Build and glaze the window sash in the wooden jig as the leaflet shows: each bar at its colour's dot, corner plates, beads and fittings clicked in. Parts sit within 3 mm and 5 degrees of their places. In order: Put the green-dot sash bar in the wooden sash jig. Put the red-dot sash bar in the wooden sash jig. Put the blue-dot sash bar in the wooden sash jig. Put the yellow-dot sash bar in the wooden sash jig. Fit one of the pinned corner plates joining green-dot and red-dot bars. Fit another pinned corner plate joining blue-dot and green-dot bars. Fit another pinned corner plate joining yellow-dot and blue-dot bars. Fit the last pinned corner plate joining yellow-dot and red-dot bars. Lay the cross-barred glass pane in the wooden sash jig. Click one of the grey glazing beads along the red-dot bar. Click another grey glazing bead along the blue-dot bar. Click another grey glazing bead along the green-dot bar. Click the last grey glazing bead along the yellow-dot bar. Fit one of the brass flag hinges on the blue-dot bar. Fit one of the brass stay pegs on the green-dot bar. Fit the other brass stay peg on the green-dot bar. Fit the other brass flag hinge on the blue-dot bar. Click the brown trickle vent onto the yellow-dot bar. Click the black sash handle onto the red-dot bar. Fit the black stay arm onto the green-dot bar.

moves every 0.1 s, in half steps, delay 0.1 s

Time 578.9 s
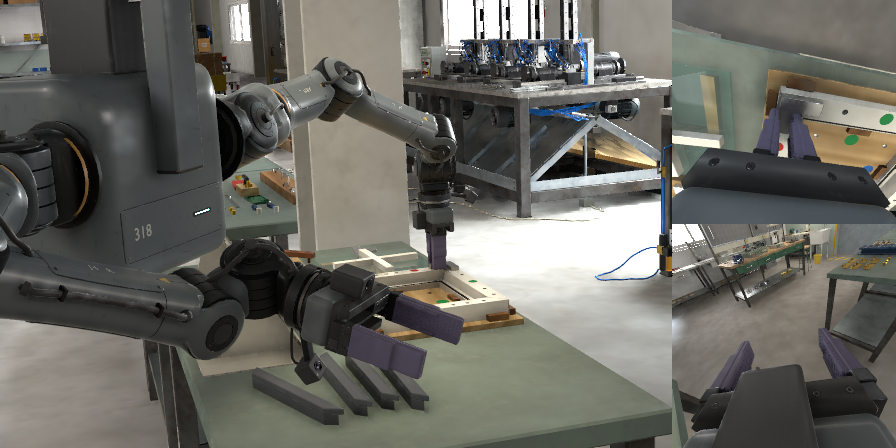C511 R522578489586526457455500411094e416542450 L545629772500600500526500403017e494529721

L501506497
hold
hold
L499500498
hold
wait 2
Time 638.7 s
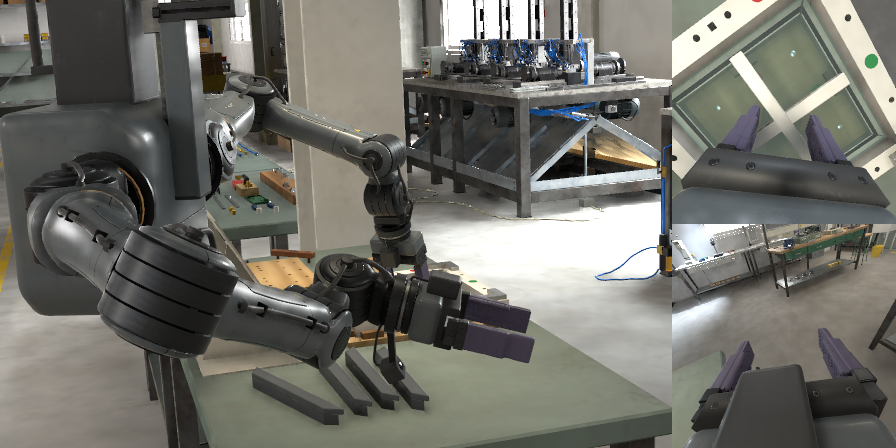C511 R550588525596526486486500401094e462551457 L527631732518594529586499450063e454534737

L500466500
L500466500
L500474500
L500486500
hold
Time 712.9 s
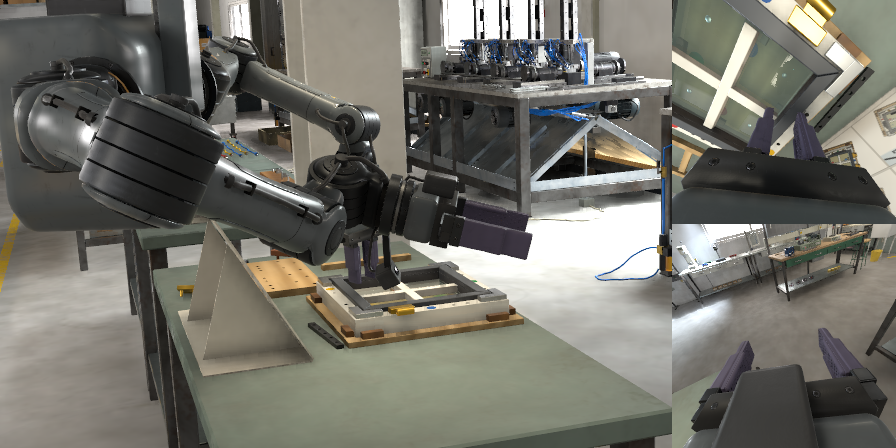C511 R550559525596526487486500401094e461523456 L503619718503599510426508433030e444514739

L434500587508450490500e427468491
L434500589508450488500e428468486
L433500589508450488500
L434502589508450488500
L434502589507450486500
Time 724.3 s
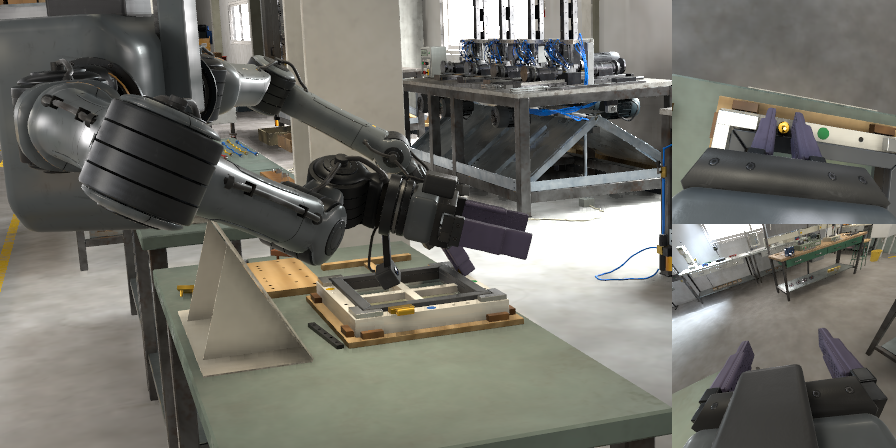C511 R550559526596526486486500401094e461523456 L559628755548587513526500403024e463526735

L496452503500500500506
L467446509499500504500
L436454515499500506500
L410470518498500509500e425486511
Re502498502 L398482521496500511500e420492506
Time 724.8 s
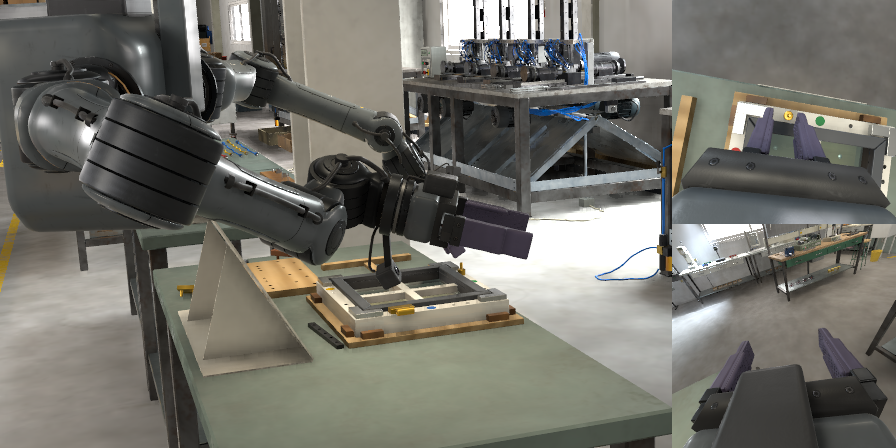C511 R550559525596526487486500401094e461523456 L552617757546588513526501403030e453522738

L397490523497500513500e421494504
L395494524497500513500e426492499
L394498522496500511500e430490496
L395500524496500511500e433486493
L395502524497500513500e439486490
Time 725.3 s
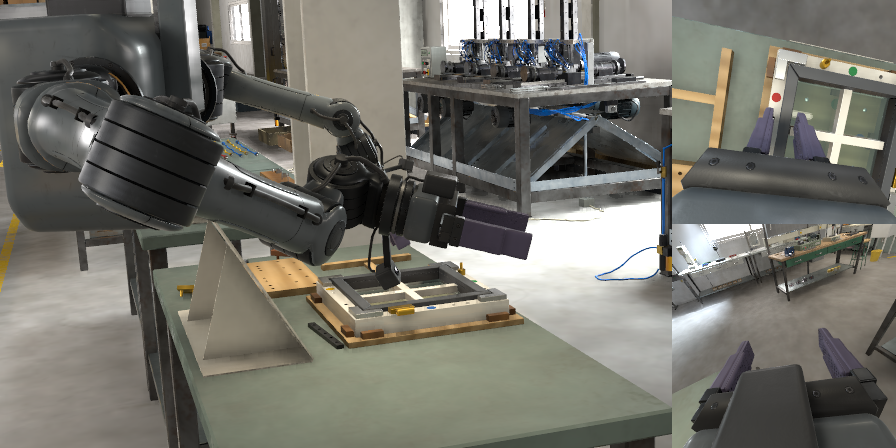C511 R550559525596526486486500401094e461523456 L523614763537592511526501403030e432519738

L395502524497500513500e438486488
L394502522496500511500e446484486
L395504524496500511500e446482485
L395506524496500511500e456482484
L395506524497500513500e458482484
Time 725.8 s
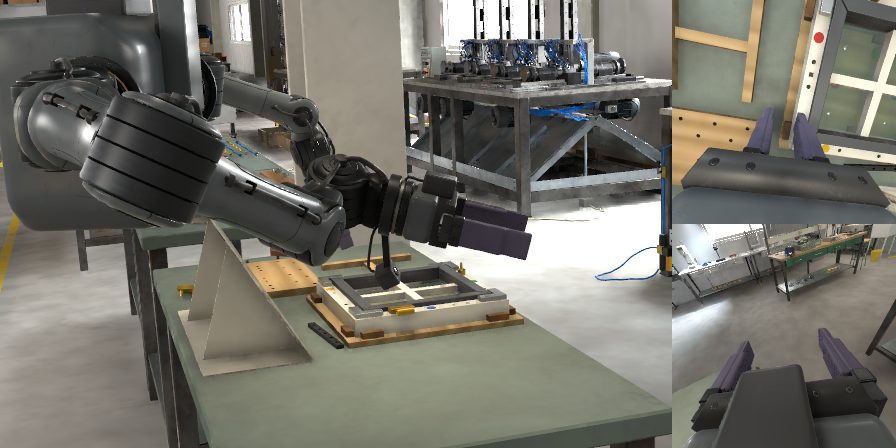C511 R550559525596526487486500401094e461523456 L491614770526596507526500403030e413514734

L395508524497500513500e462484485
L395510524496500511500e466484484
L394510522496500511500e471482486
L395512524498500511500e472484485
L397514523498500511500e482488489
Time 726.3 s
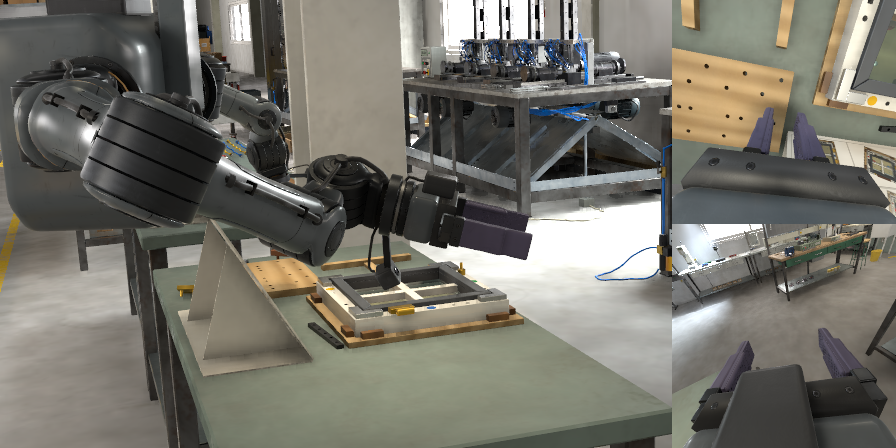C511 R550559525596526486486500401094e462523456 L465616776516599504526500403030e405511731

L397516523497500513500e488488492
L397518523497500513500e491494494
L399520523496500511500e491502496
L406524519498500511500
L420526516498500509500
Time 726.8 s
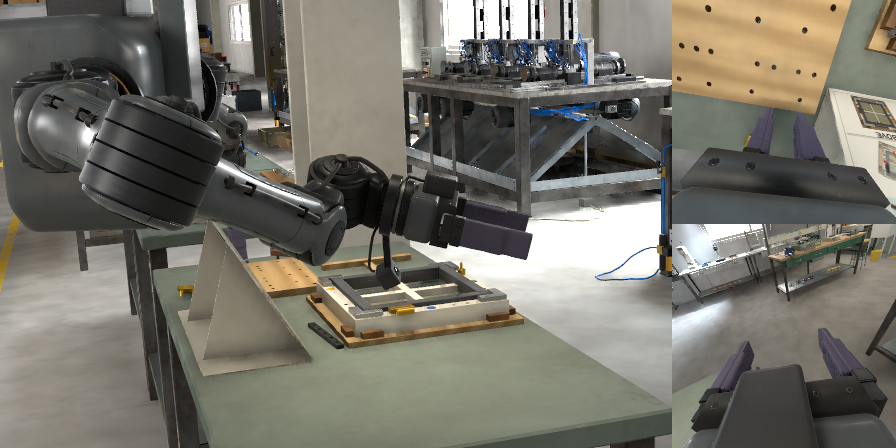C511 R550559525596526486486500401094e462523456 L434622784504600501526500403030e401509729

L441524512499500506500
L463518510499500504500
L483510506
hold
hold
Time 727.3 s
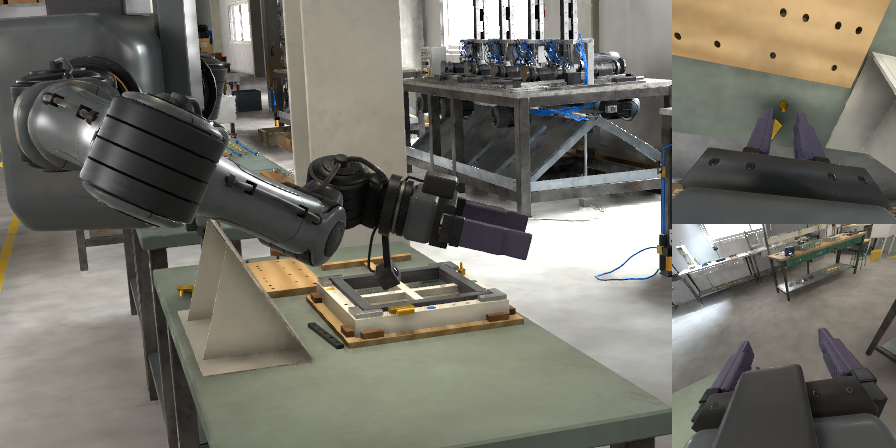C511 R550559525596526486486500401094e462523456 L422626786500600500525500403030e402511730

L500518500
L500538500
L500542502
L500536500
L500526500
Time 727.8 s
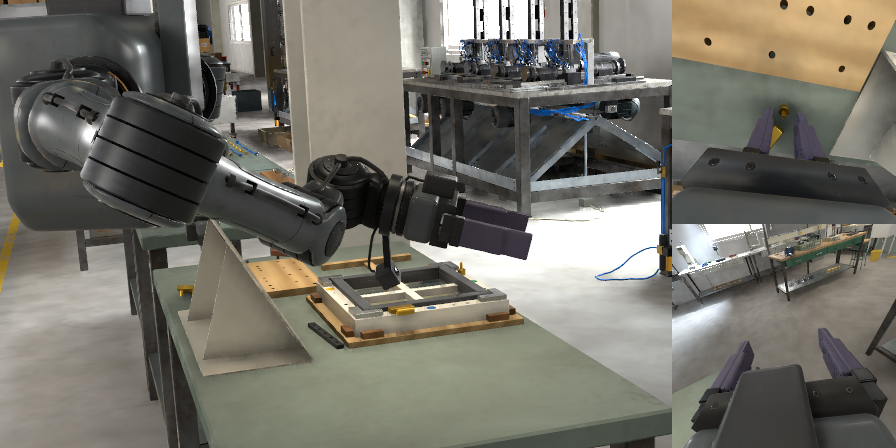C511 R550559525596526486486500401094e462523456 L422634786500600500525500403030e405516731

L500516500
hold
L500502500
L500500500500502500470
hold
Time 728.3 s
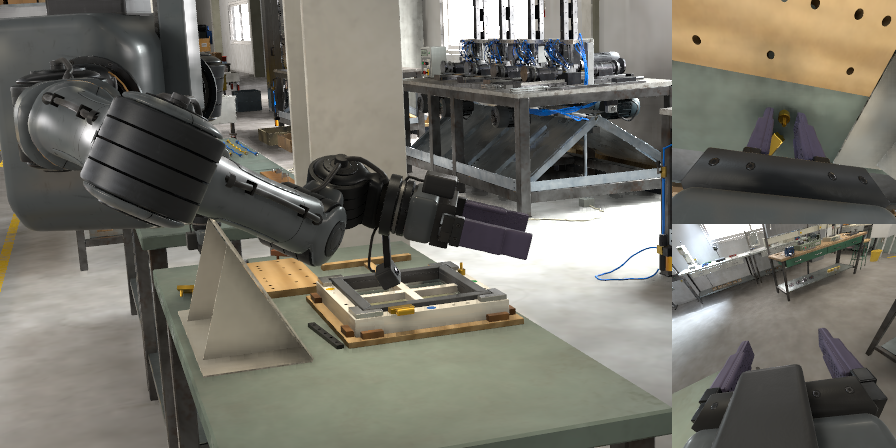C511 R550559525596526486486500401094e462523456 L422637786500600500525500403030e405517731

hold
hold
hold
hold
L500496500
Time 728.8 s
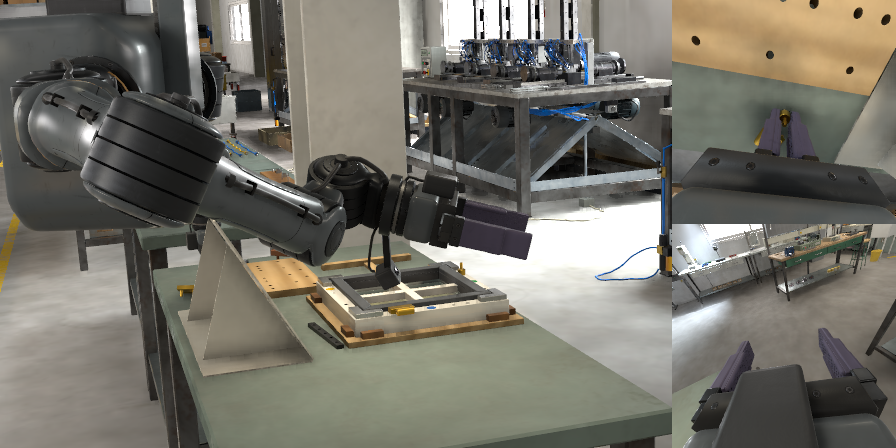C511 R550559525596526486486500401094e462523456 L422637786500600500525500403014e405517731

L500474500e489486494
L500450500e482472489
L498448500
L500460500
L502478500500500500500
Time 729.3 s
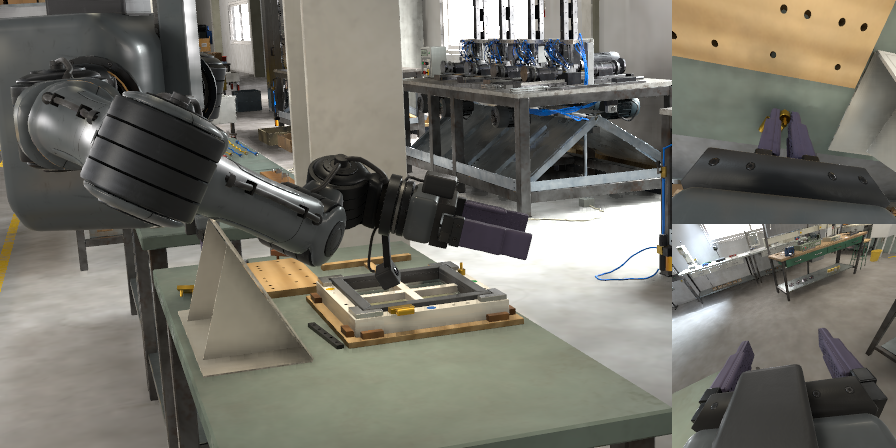C511 R550559525596526486486500401094e462523456 L422626786500600500525500403014e402511729

hold
hold
hold
L521480492500486500500
L545462481500470500500
L568456472500458500500
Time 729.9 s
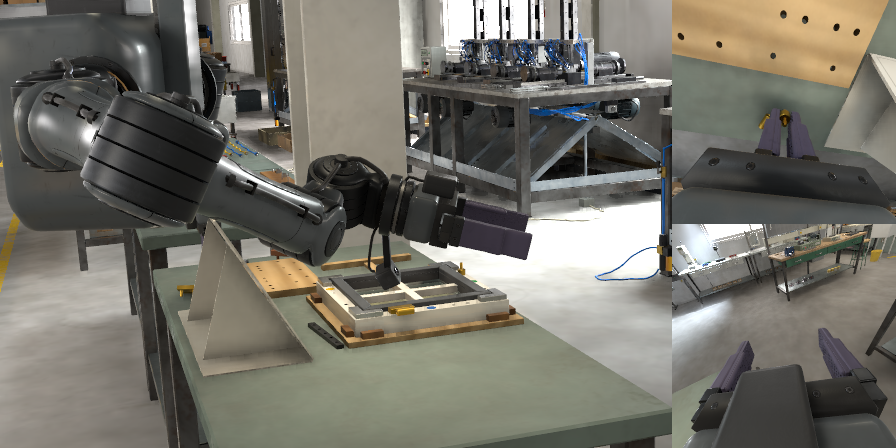C511 R550559525596526486486500401094e462523456 L424624786500600500529500404014e401509729

L585458464500448500500e495498497
L594464460500442500500e500510502
L598470460500438500500e510518508
L598476460500438500500
L600480459500438500500
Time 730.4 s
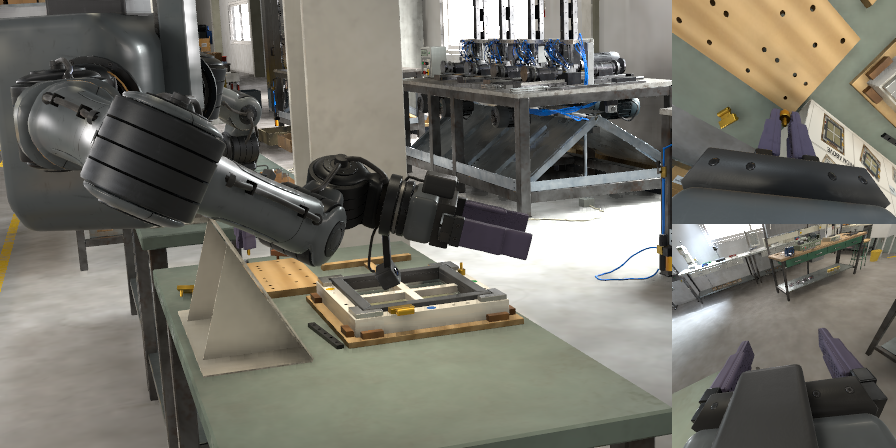C511 R550559525596526486486500401094e462523456 L446613776500600501571501430014e401509729

L600482459498436500500e545504521
L600484459500436498500e558494523
L600488459500436500500e562492522
L600492459500436500500e566492521
L601494457500436498500e565512519
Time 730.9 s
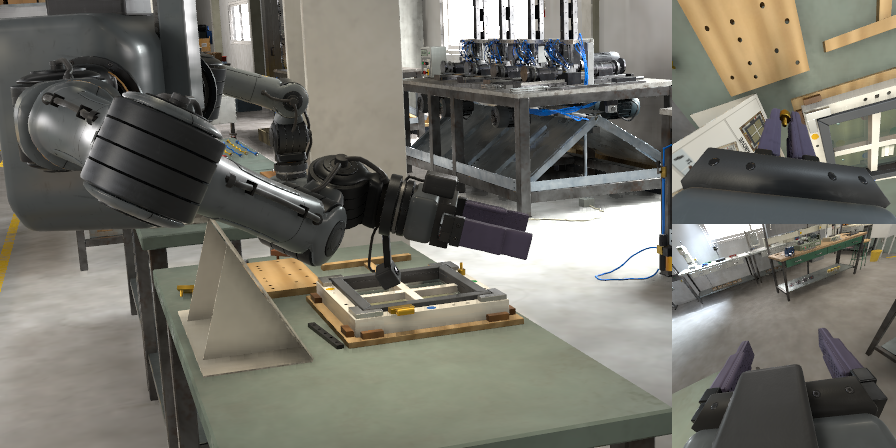C511 R550559525596526486486500401094e462523456 L477608763499600501599501488014e418510735

L601494457500436498500e565528517
L600496459500436500500e573530516
Re502496500 L600498459500436500500
L602500459500436500500
L602502459500436500500
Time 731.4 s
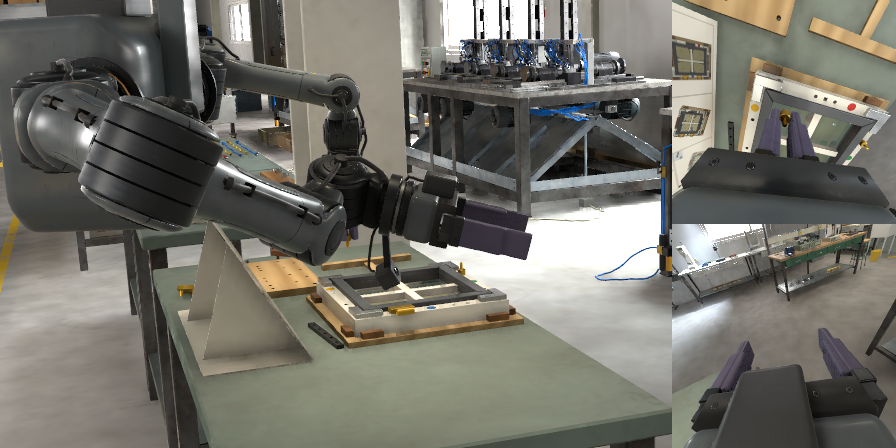C511 R550559525596526486486500401094e461523456 L501607753500600500591500542014e434516739

L600504459500436500500
L599506457500436500500
L601510457500436500500
L600512459502436500500
L598516460502438500500
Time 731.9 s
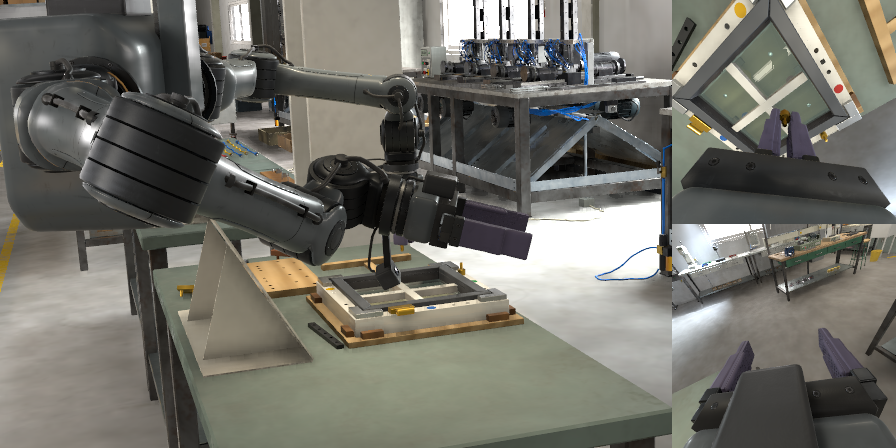C511 R550559525596526486486500401094e462523456 L529609741499600500551500586014e460521736

L598522460500438498500e597516464
L598528460500438498500
L594530462502440500500e595514444
L579540468502450500500e584518444
L564542475502460498500e563522448
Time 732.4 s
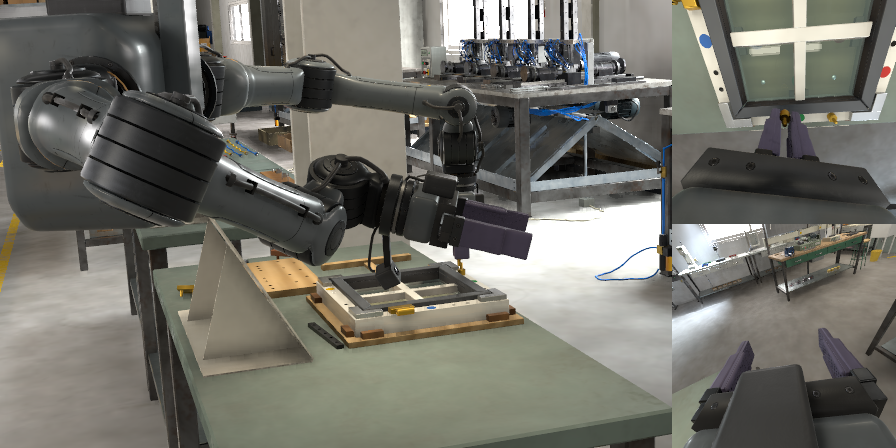C511 R550559525596526486486500401094e462523456 L556615729499600500494500600014e487527724

Re498502498 L534538487500476500500e538520464
L511528496500492500500
L502514500
hold
L500500500
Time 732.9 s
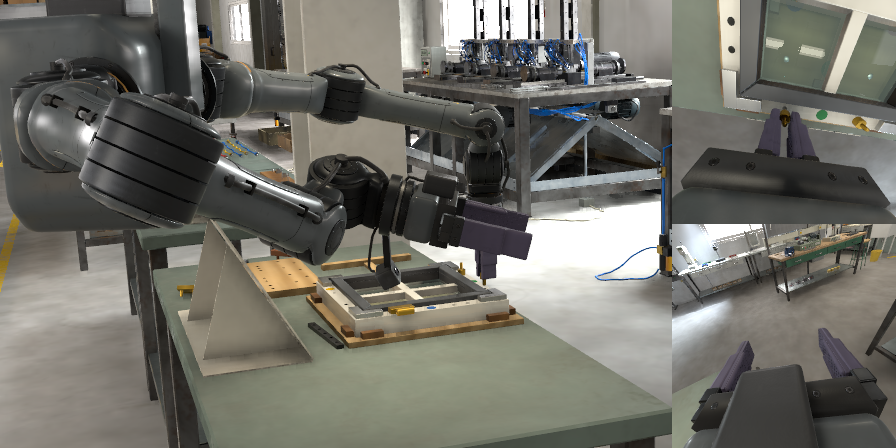C511 R550559525596526486486500401094e461523456 L565624726499600500474500597014e497531716

hold
hold
L498504502
L500510502
L500510500
L500508500500500498500
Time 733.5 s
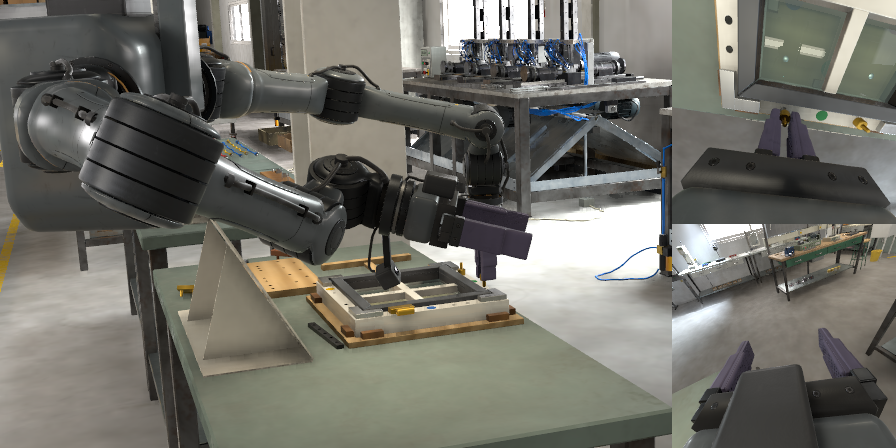C511 R550559525596526486486500401094e461523456 L565625726499600500475500597014e497531716

L500506500
L500508502
L500510502
hold
L500498500
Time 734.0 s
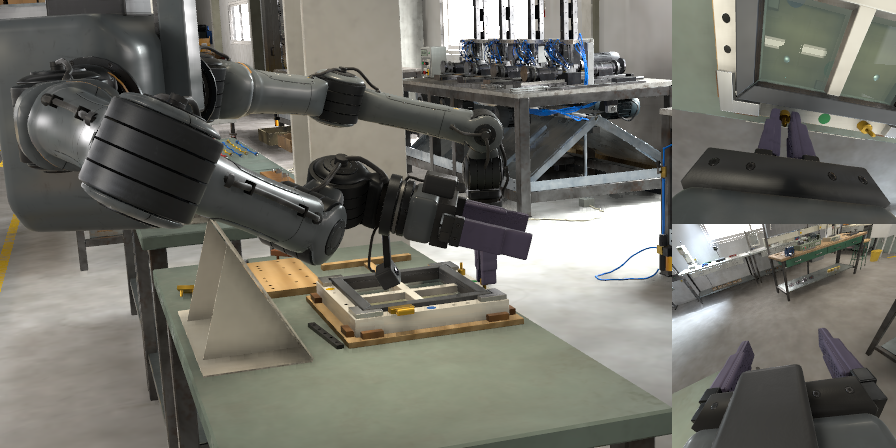C511 R550559525596526486486500401094e461523456 L565627726500600500474500597014e497532716

hold
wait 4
L500498502
L500502502
L498508502
L498512500
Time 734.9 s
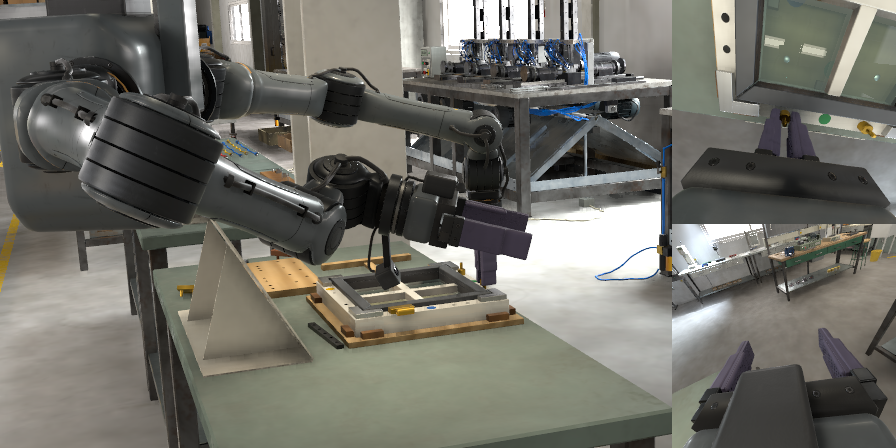C511 R550559525596526486486500401094e461523456 L565627726500600500475500597014e497532716

L496514501
L494518501
L492520502
L490522502
L490522500
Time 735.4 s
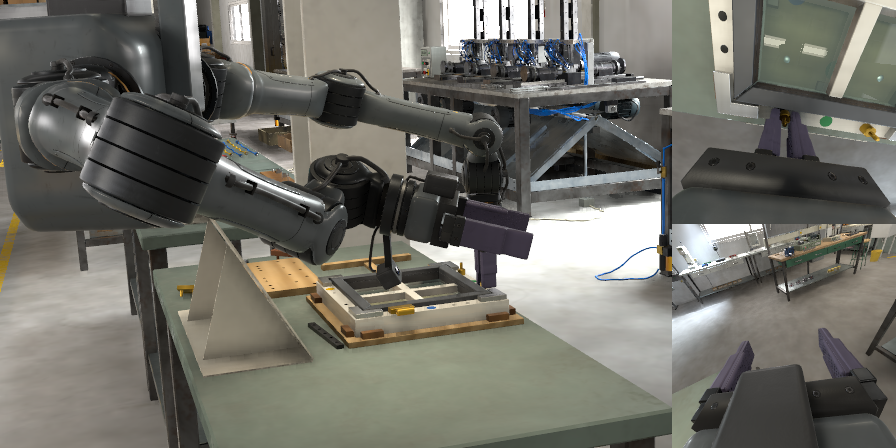C511 R550559525596526486486500401094e461523456 L565629726501600500475501597014e496533716

L488526500
L486530501
L484532501
L482532502
L496502499
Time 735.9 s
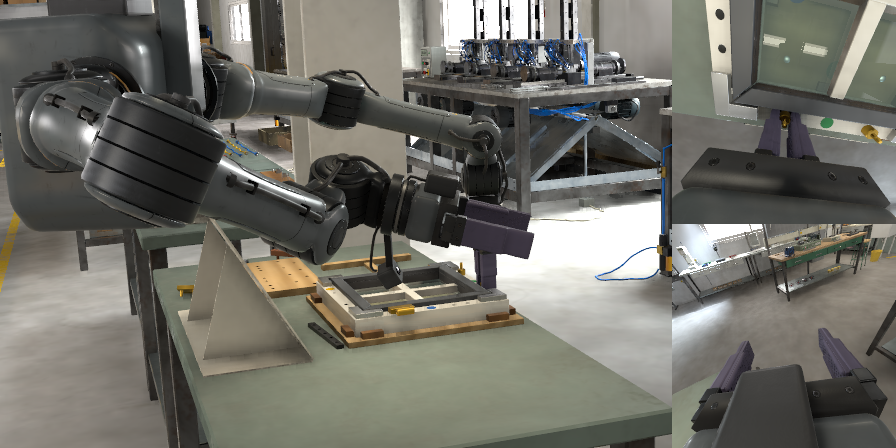C511 R551559526596526486486500401094e461523456 L565629726501600500475501597015e496534716

hold
hold
hold
hold
hold
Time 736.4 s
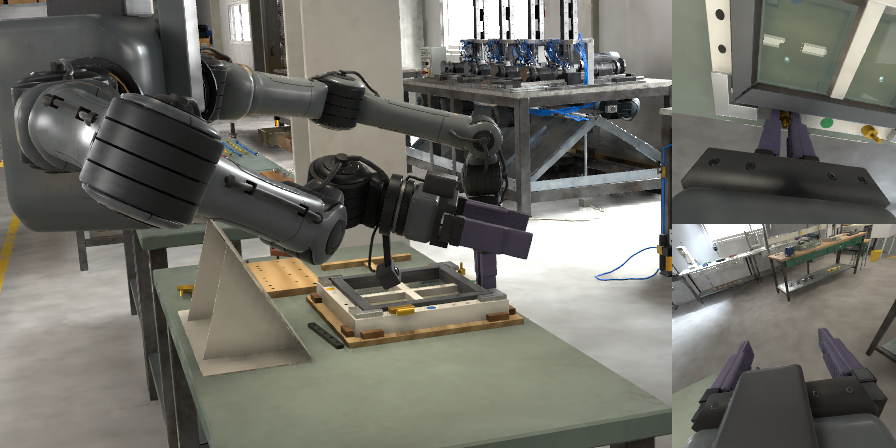C511 R550559525596526486486500401094e461523456 L565629726501600500474500597014e497534716

L494504501500500502510
hold
hold
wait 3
L498494500
L498470500
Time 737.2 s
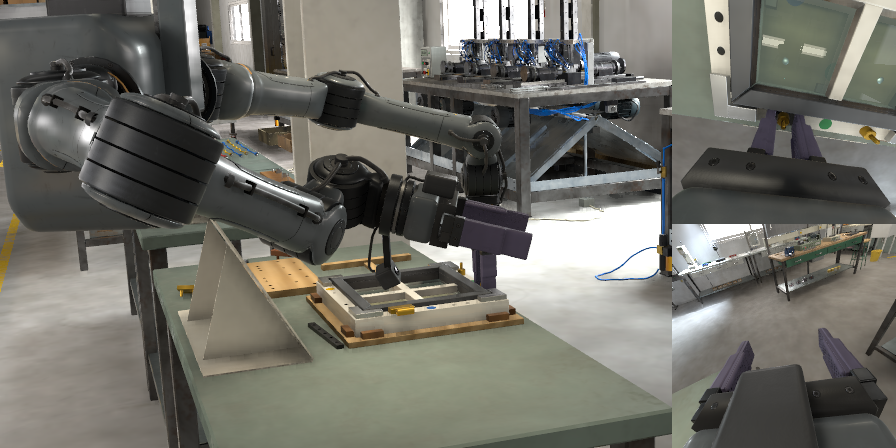C511 R550559525596526486486500401094e461523456 L564629726500600500474500597025e497534716

L494448511500502500536
L477442537500510500500
L460452563500520500500
L449466578498526502500
L443476581498528502500
